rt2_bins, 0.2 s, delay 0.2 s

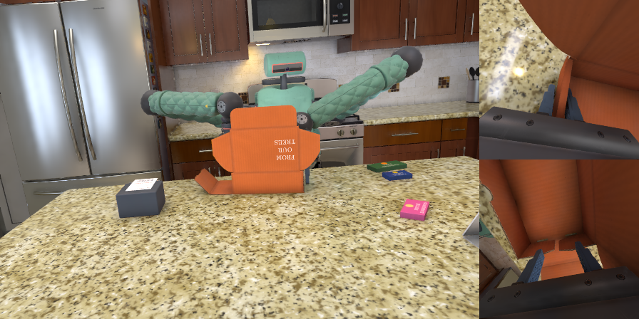R 811 -181 997, 1 0 -100, 100 -1 1, 61. L 839 47 943, 57 -2 -82, -3 -100 0, 18. Base. Camera 1951 -3 1307, -96 -14 -24, -12 99 -8

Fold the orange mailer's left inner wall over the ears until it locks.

0 128 128 128 128 128 128 113 128 131 128 147 128 128 181 128 128 128
